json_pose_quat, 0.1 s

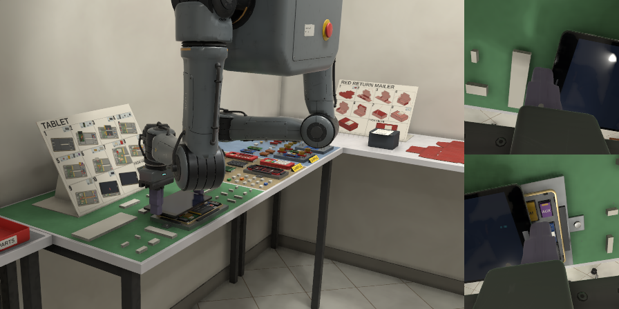R 337 -171 56, 0 -1 -100, 2 -100 1, 0. L 333 39 53, 0 3 -100, 3 -100 -3, 0. Base. Camera -557 1101 583, 50 -83 -26, -85 -53 3
{"right": {"position": [0.337, -0.171, 0.056], "rotation": [0.006, 1.000, 0.008, -0.001], "gripper": 0.000}, "left": {"position": [0.333, 0.039, 0.053], "rotation": [0.013, -1.000, -0.013, 0.001], "gripper": 0.000}, "base": [0.000, 0.000, 0.000]}

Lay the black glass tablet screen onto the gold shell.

{"right": {"position": [0.321, -0.193, 0.049], "rotation": [-0.001, 1.000, 0.009, -0.002]}, "left": {"position": [0.317, 0.005, 0.048], "rotation": [0.000, -1.000, -0.012, -0.002]}}
